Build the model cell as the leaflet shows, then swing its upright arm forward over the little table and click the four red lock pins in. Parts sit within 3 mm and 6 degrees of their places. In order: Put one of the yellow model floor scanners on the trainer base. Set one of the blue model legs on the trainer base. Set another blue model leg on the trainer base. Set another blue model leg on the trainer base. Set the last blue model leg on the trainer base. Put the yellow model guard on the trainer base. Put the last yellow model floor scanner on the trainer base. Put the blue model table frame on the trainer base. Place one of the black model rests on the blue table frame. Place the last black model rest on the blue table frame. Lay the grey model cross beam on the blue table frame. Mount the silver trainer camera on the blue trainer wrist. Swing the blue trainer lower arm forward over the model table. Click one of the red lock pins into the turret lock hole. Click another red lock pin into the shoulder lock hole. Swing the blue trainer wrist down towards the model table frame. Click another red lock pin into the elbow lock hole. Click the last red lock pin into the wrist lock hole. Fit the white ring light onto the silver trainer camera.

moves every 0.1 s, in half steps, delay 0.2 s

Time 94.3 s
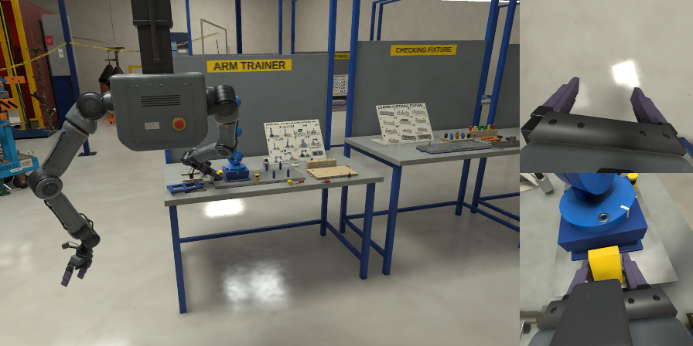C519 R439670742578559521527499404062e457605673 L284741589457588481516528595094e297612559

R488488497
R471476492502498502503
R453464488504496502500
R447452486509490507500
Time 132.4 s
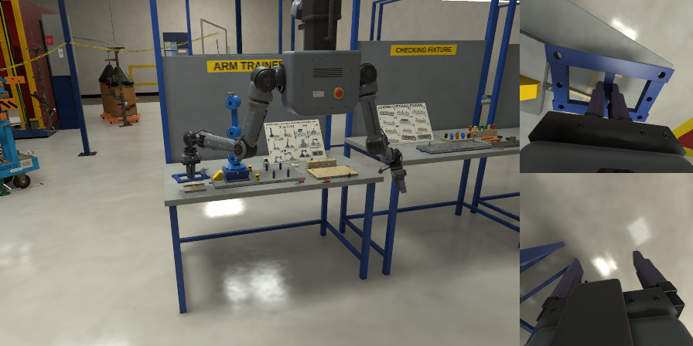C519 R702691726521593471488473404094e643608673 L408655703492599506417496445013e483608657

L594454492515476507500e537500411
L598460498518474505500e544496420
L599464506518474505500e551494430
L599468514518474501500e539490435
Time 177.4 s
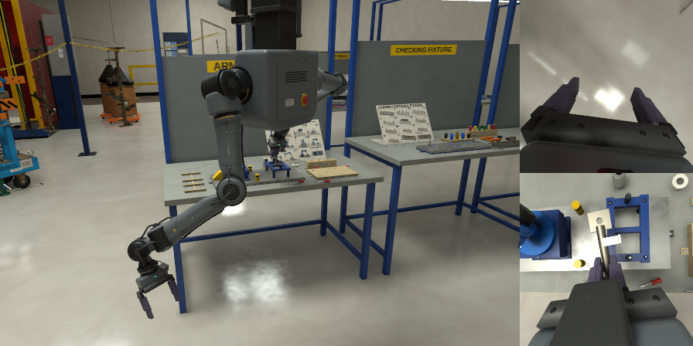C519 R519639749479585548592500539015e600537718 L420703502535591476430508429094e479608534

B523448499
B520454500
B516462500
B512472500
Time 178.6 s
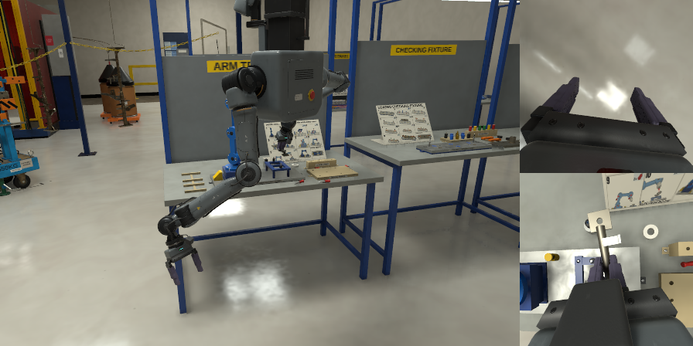C519 R529639786479585548592500539015e609537752 L430703539535591476430508429094e488608568

hold
hold
R497500490
R492502475498502500500
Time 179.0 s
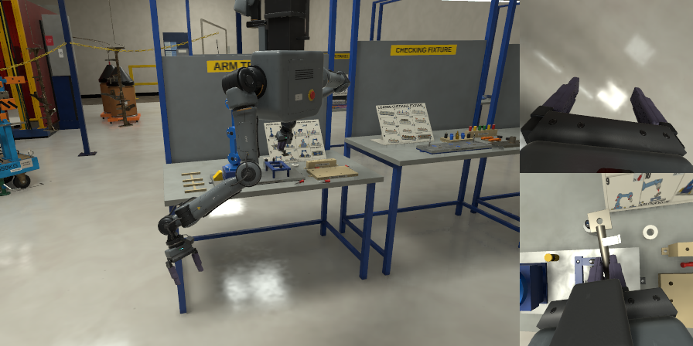C519 R529639786479585548592500539015e609537752 L430703539535591476430508429094e488608568

R484506451490508497500
R479512433483514493500
R476522428481516491500
R479528433481514493500
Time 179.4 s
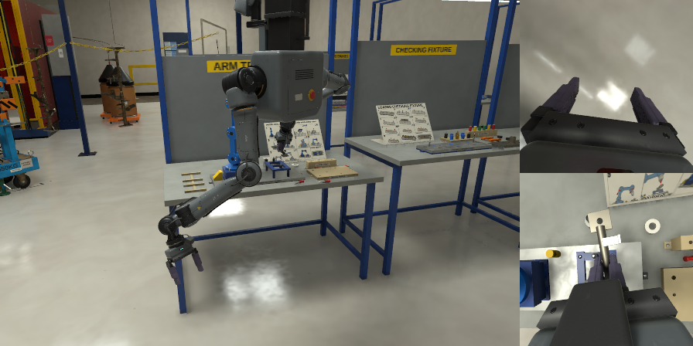C519 R527640778483588544594501535015e609548749 L430703539535591476430508429094e488608568

R485530457488510495500
R495526482
R500514496
hold
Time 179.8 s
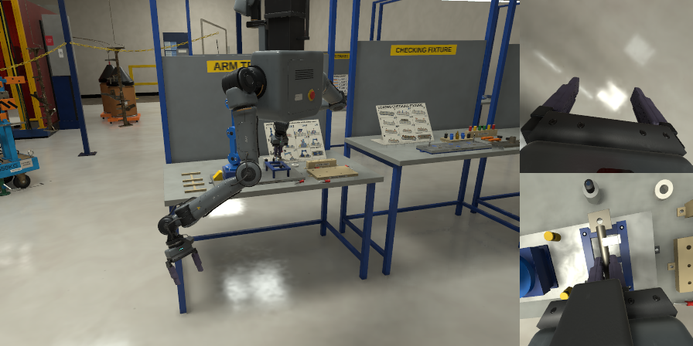C519 R523646767490593536596500526015e604565745 L430703539535591476430508429094e488608568

hold
hold
hold
R502500496502502502500
R501500492502502504500
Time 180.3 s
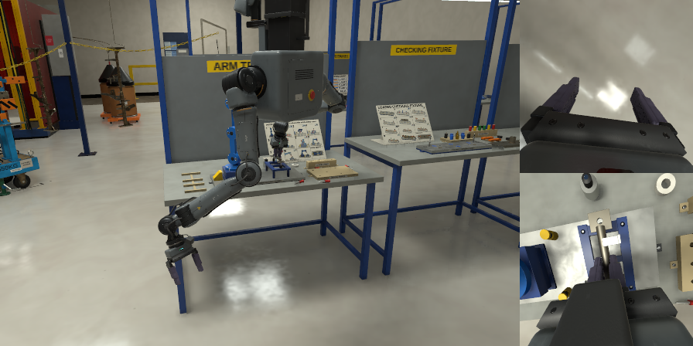C519 R523647766490593536596500526015e604565745 L430703539535591476430508429094e488608568

R501504492502502504500
R500508498
R500512500
R500512500
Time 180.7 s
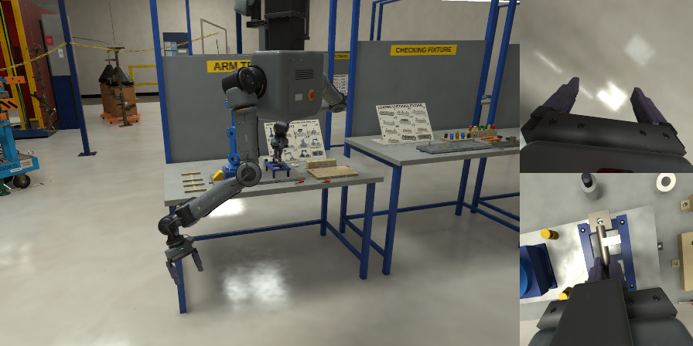C519 R524648765489592537597501525015e606564744 L430703539535591476430508429094e488608568

R500512498
R502512498
hold
R502502500
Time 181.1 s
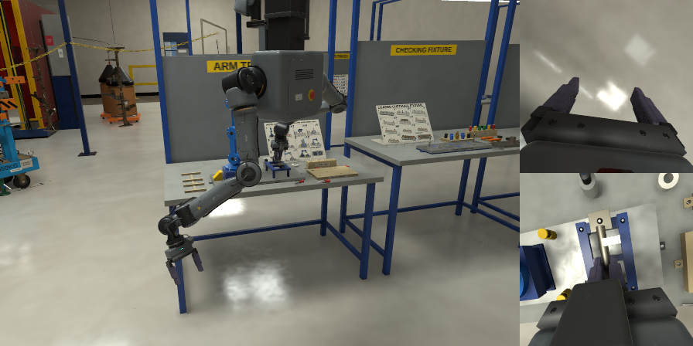C519 R524651765489592537597502525015e606565744 L430703539535591476430508429094e488608568

hold
hold
R500504500498500498517
hold
R502502500500500500500
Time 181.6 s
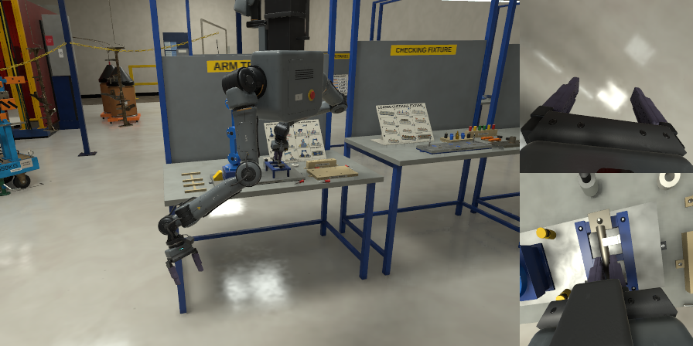C519 R524651765489592537597502525015e606565743 L430703539535591476430508429094e488608568

R502502500
hold
hold
R500494498
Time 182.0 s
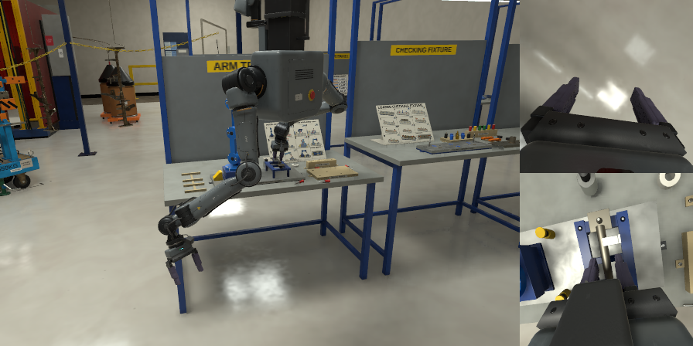C519 R524652765489592537597502525032e606565743 L430703539535591476430508429094e488608568

R502484494
R503466490500500500532
R505448486
R503446508500490502500
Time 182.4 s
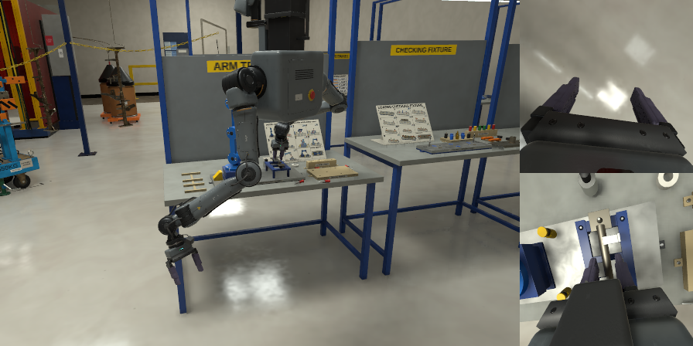C519 R524648764489592537597502525032e607563744 L430703539535591476430508429094e488608568

R496458548500476506500
R488478579503464508500
R483498590505452512500
R481512588507446515500
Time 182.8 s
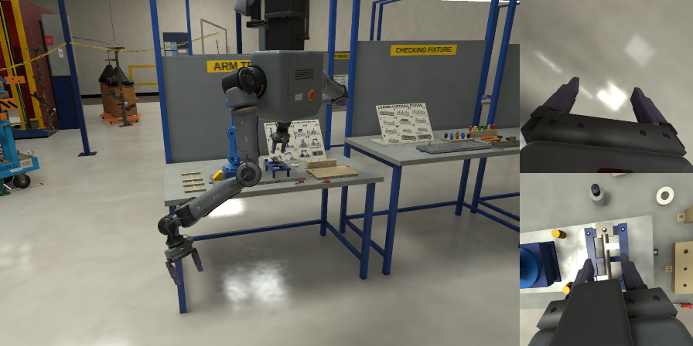C519 R524639772480591535592505540064e609549749 L430703539535591476430508429094e488608568

R483520586511446515500
R486524581513448517500
R490530577515448517500
R492540575519448517500
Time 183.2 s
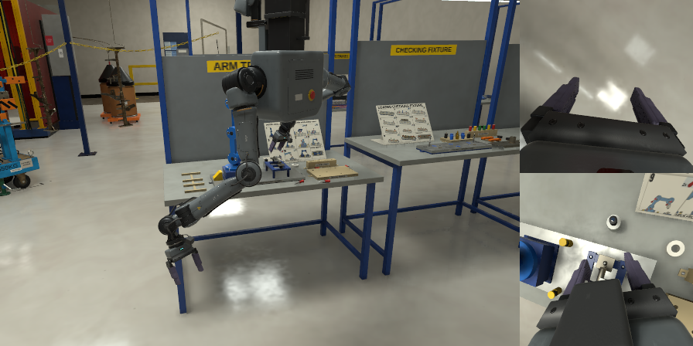C519 R520643790457586529568510573064e610543750 L430703539535591476430508429094e488608568

R494552573522452518500
R491562557520458518500
R485570535517466515500
R481562518513476509500
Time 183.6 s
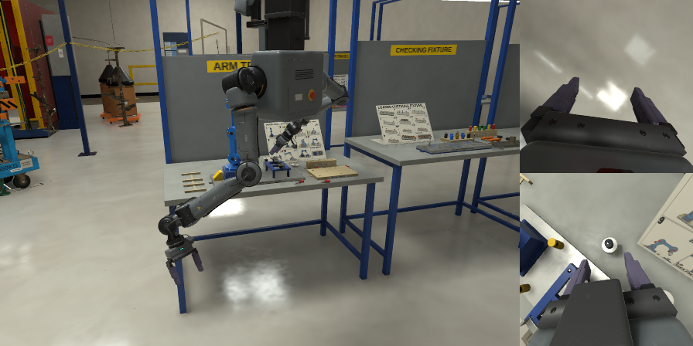C519 R518654805438575521537505593064e607559747 L430703539535591476430508429094e488608568

R482542505506488506500
R488522503504496502500
hold
hold
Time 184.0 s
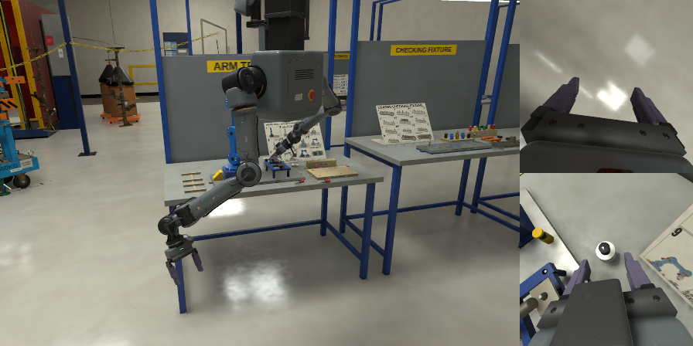C519 R515663807431571517525501597064e600568746 L430703539535591476430508429094e488608568

R500500500
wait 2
R490508503
R482518505
R472528506
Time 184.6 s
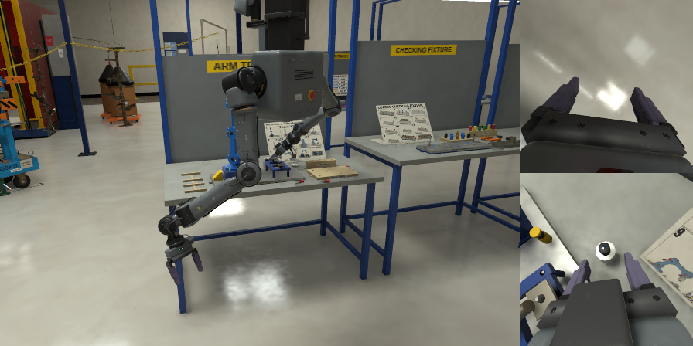C519 R514664808432571518525500597064e598570746 L430703539535591476430508429094e488608568

R469532509
R471528508
R478522506
R490512503
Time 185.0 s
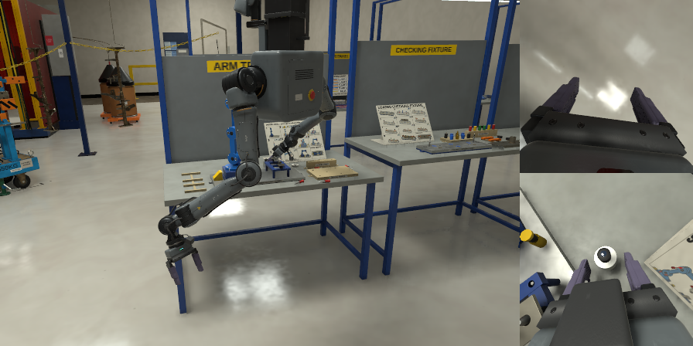C519 R508670809432571518525500597064e590576746 L430703539535591476430508429094e488608568

R498504500
hold
R500500500500500498460
R500500500500500500460
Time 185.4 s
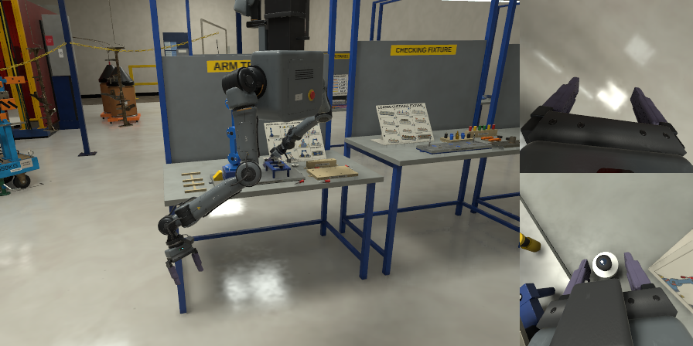C519 R506672810432571518525500597064e587577746 L430703539535591476430508429094e488608568

R500498500500500500460
R500500500
hold
R498500500500500500460
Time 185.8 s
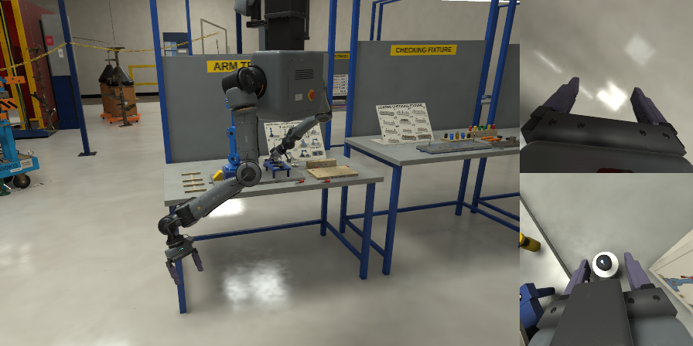C519 R506672810432571518525500597058e587577746 L430703539535591476430508429094e488608568

R500500500500500500460
hold
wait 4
R500488500
R500474498
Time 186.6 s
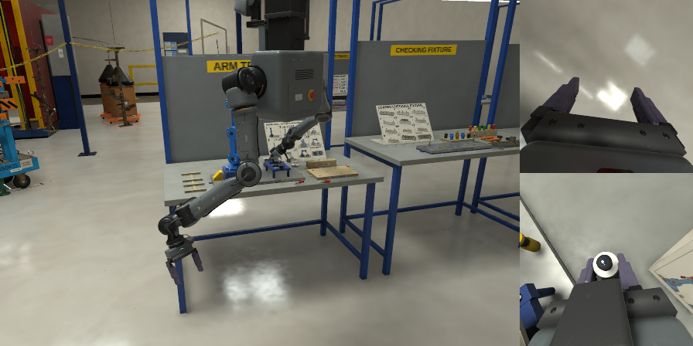C519 R506672810432571518525500597040e587577746 L430703539535591476430508429094e488608568

R494454498500502500500
R487438493502504500500
R469426484504506502500
R454424476506510502500e532468503
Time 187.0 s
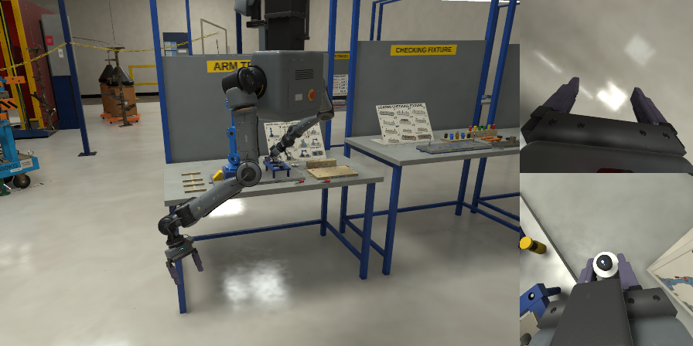C519 R505665809433571519526499596040e593573747 L430703539535591476430508429094e488608568

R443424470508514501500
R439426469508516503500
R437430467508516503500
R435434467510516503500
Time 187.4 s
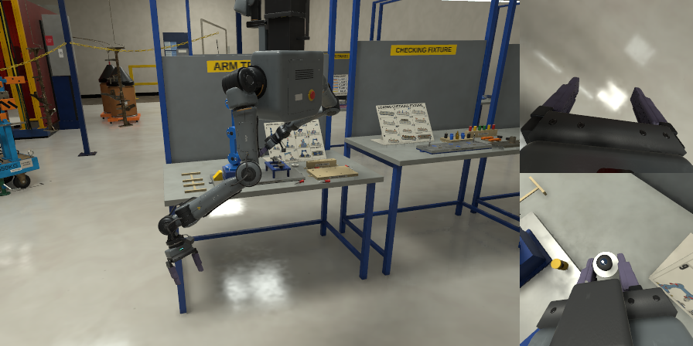C519 R495648804434570529535494594040e599568747 L430703539535591476430508429094e488608568

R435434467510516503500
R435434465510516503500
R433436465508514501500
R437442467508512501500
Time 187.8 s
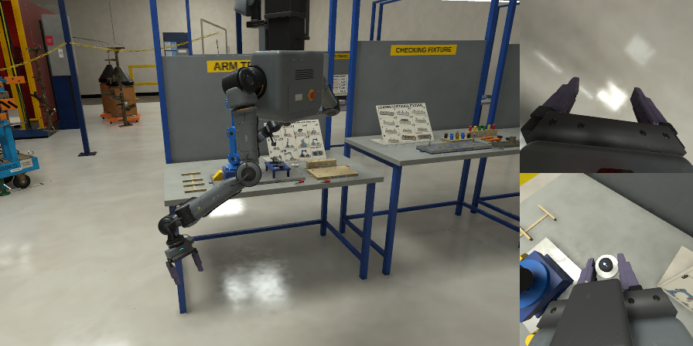C519 R481633796437565542546489588022e596571746 L430703539535591476430508429094e488608568

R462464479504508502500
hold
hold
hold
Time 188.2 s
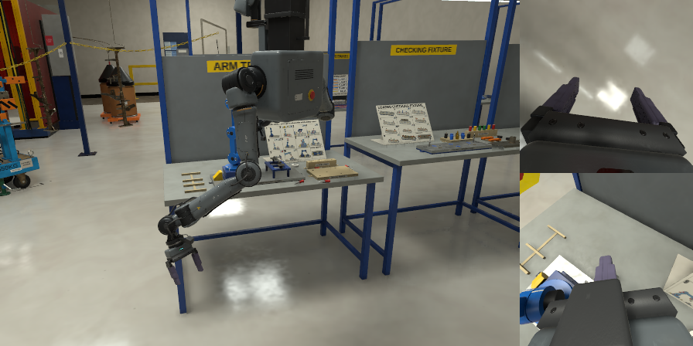C519 R470623790440563549553486583000e591575746 L430703539535591476430508429094e488608568

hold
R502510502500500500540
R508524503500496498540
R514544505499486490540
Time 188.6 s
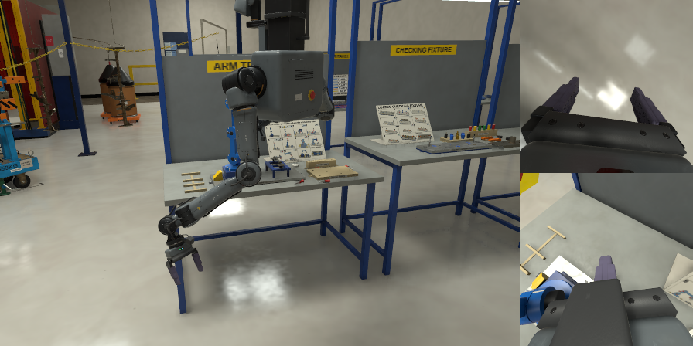C519 R471623791440563549553486583000e591575746 L430703539535591476430508429094e488608568

R521558508501474482540
R521564508500464478533
R523568506500456476500
R521564506500452476500
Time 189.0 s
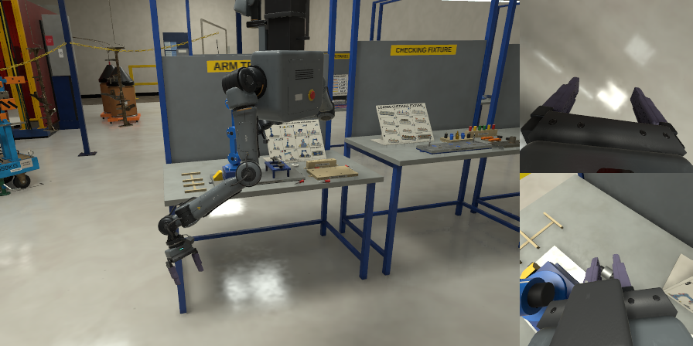C519 R473632792440567543543482589032e591574746 L430703539535591476430508429094e488608568

R518564505500452476500
R516566503500452480500
R512568503499452482500
R504568502499456486500
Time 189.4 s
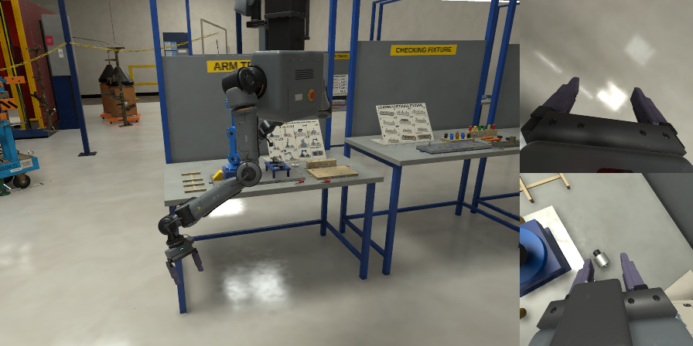C519 R478648793442579520501477597051e584573751 L430703539535591476430508429094e488608568

R496562502499464490500
R492548501500478494500
R490528501500490496500
R496514500500498498500
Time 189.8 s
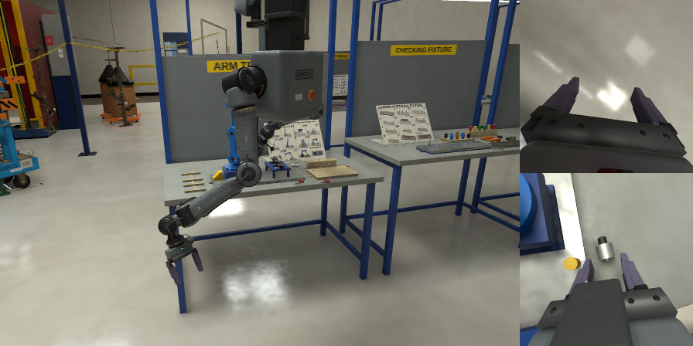C519 R479663794446584502470479593051e571575752 L430703539535591476430508429094e488608568

hold
hold
hold
hold
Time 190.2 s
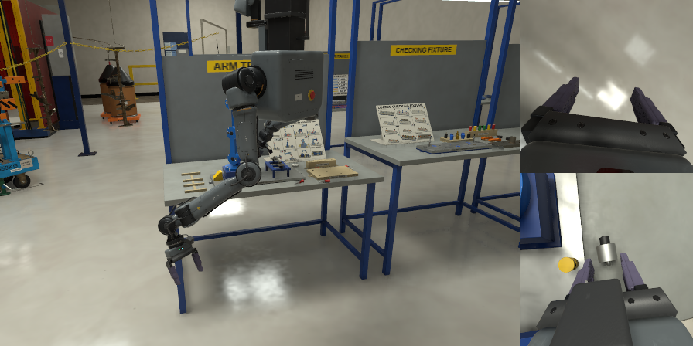C519 R478665794447585501468479592051e569576752 L430703539535591476430508429094e488608568

hold
R494508500
R488518501
R480528502
R476534500
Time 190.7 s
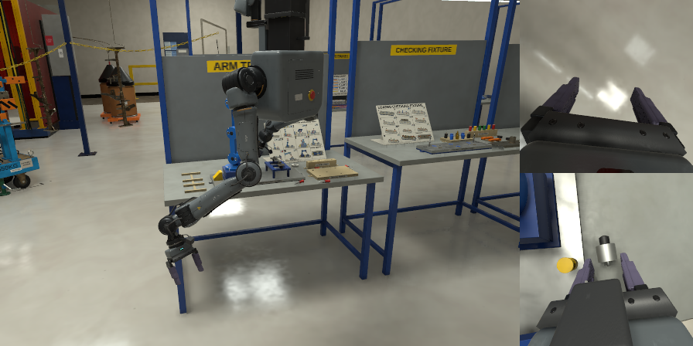C519 R477667794447585501468479592051e567577752 L430703539535591476430508429094e488608568

R480532500
R486524499
hold
R498502502
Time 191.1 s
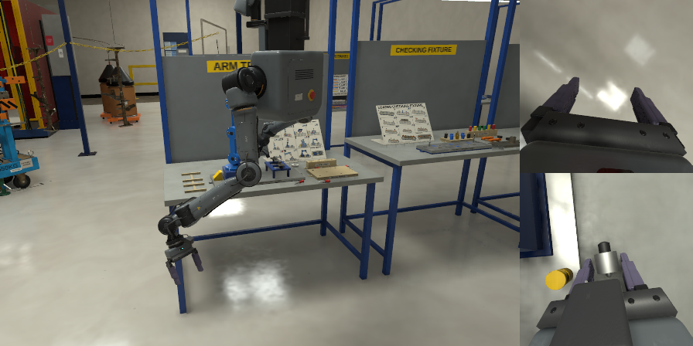C519 R473674794447585501468479593051e559580751 L430703539535591476430508429094e488608568

hold
R500500500500500500460
R500500500500500500460
R500500500500500500460
hold
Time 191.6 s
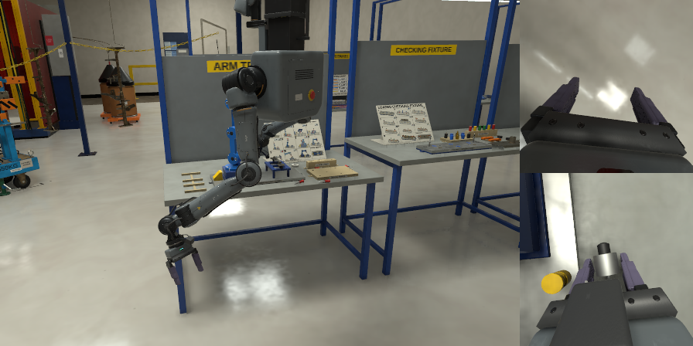C519 R472674794447585501468479592051e559580750 L430703539535591476430508429094e488608568

hold
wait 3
R500500500500500500460
R500500500500500500490
R500500500500500500490
